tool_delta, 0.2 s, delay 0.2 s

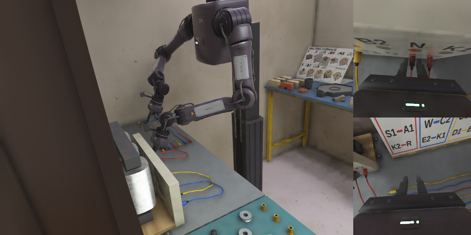R -225 520 1218, -48 87 -14, -29 0 96, 22. L -191 603 968, -45 87 -21, -42 0 91, 23. Base. Camera 1485, -5 38 92, 99 12 0

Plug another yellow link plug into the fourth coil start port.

R500500500499500503500 L499500493 B500500500
